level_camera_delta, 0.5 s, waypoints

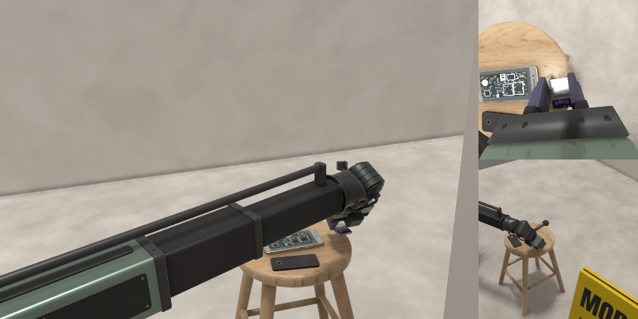R 213 510 939, -16 80 58, 97 0 26, 33. Camera 1009, -2 33 94, 100 7 0

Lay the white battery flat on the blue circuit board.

R466500499500569500492
